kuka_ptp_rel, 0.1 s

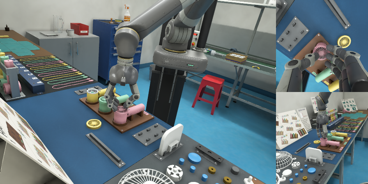R joints -23 47 -58 118 41 57 -3, 486 -192 99, 0 1 -100, 14 -99 -1, 20, tips 0 -21 173, 30 22 177, 0 23 177, -30 21 177. Torso joints 808. Base. Camera 1206 -51 502, -90 -10 -42, -16 98 12

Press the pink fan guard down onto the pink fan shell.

PTP_REL {A1 -0.24, A2 -0.06, A3 -0.12, A4 -0.05, A5 -0.21, A6 0.12, A7 0.27}
GRIP(29.9)
